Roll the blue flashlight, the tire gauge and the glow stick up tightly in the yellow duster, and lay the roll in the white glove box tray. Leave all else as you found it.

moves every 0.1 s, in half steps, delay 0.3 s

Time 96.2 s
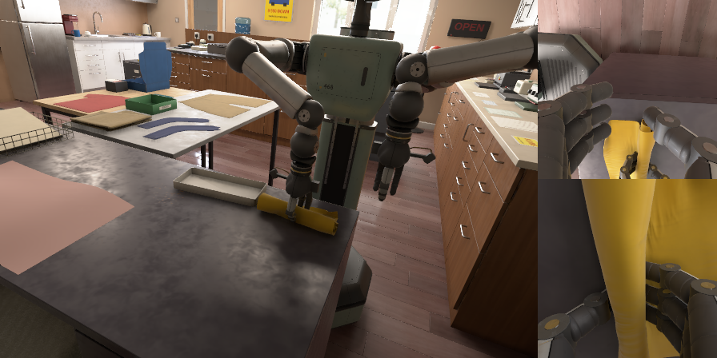C526 R530626446501600502546497589013t500486642i523519646m500517645r477516645e483520490 L586595433501600502456502410030t500525645i523477647m500477646r477477647e653498436

R499498504t500510496i500493499m500495499r500496499
R499498504m500494499r500496499
R498498502t500510496i500493498
R498496502t500507498i500495499m500496499r500497499
Rt500503500i500497500m500498500r500499500
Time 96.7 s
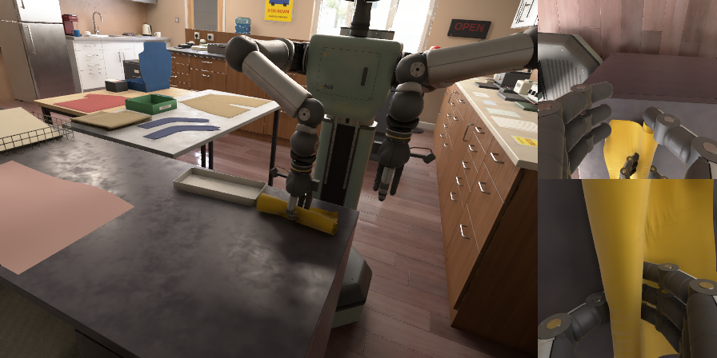C526 R530625446501600502546497589011t500487642i523518646m500516645r477515645e482519490 L586595433501600502456502410030t500525645i523477647m500477646r477477647e653498436

R500494502t500500501i500499500m500499500r500500501
R500494502t500501500i500498499
R498492502t500503499m500498499r500498499
R498492502t500504498i500497499m500497499r500497499
R500490502t500505498
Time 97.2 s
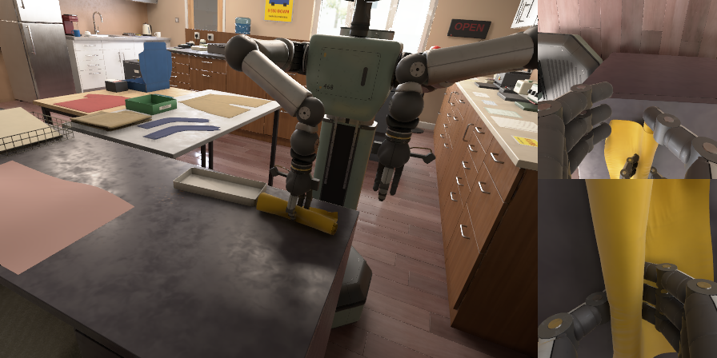C526 R530624446501600503546497589012t500487644i523517646m500516646r477516646e482519490 L585595433501600502456502410030t500525645i523477647m500477646r477477647e653498436

R500488502t500506498i500497499m500496499r500497499
R498486502t500506498i500497499
R498486502t500507498i500496499r500496499
R500488502t500508497m500495499
Ri500495499r500495499
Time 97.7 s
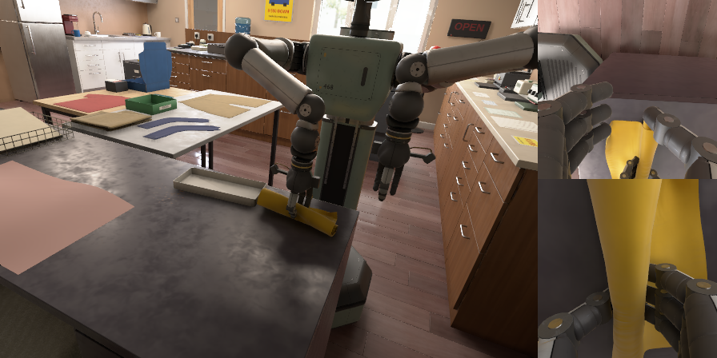C526 R530622446501600503546497589010t500487643i523516646m500515646r477515646e482518490 L585595433501600502456502410030t500525645i523477647m500477646r477477647e653498436

Rt500509496m500494498r500494498
Rt500510496i500494498m500493498
Rt500511495r500493498
Rt500512495i500493498m500493498
Rt500513494m500492497r500492497
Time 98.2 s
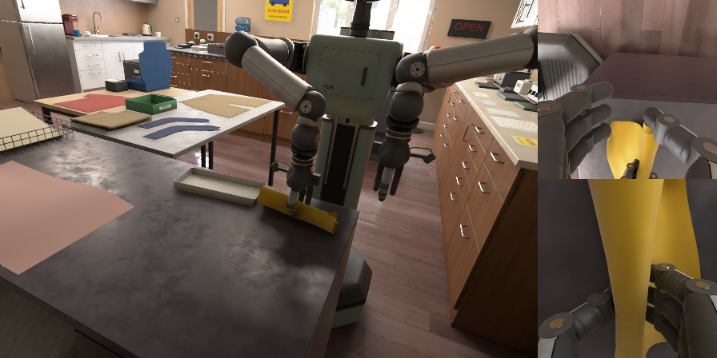C526 R530620446501600503546497589009t500488643i523515646m500515646r477515646e482517491 L585595433501600502456502410030t500525645i523477647m500477646r477477647e653498436

Ri500492497
Rt500514494m500491497r500491497
Rt500515493i500491497
Rt500516493i500491497m500490497
Rt500517492i500490497m500490496r500490496
